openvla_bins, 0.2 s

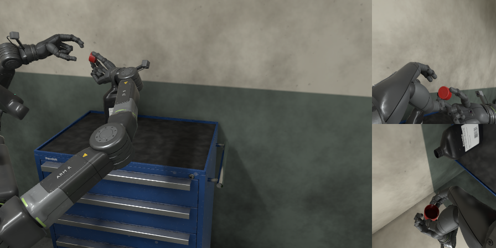R -343 -246 1128, -71 -69 11, -28 42 86, 32, tips 15 23 124, 24 71 125, 7 70 125, -10 42 56, -22 42 51. L -407 -272 1116, 94 31 15, -20 85 -49, 56, tips 15 -11 125, 23 -82 125, 7 -82 125, -10 -40 66, -21 -39 60. Camera 1540, 2 -92 -40

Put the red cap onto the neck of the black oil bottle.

128 128 128 128 128 128 46 128 128 128 127 127 128 128 128 128 128 128 128 128 128 128 128 128 128 128 128 128 150 128 128 128 128 128 128 128 128 128 128 128 128 128 128 128
